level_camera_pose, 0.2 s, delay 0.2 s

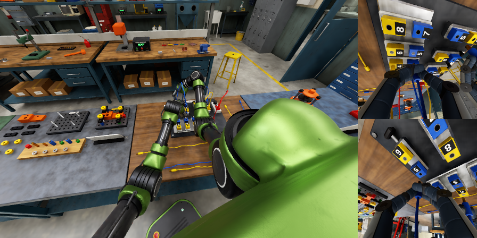R -16 594 689, -34 90 -27, 86 18 -48, 0, tips 0 -8 144, 12 -2 143, -12 13 147. L 43 595 576, 41 86 31, -27 -22 94, 0, tips 0 8 144, 12 5 142, -12 -13 146. Base. Head -38 48. Camera 732, 0 75 66, 100 0 0
R496648422466590473586518452000t500500500i500500500m500500500 L511649394541586531473478594000t500500500i500500500m500500500 B500500500 E500500

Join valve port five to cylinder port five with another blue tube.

R496653422466590473586518451000t500508497i500498499m500482492 L510653394541586532473478594000t500493498i500501500m500519492 E501500
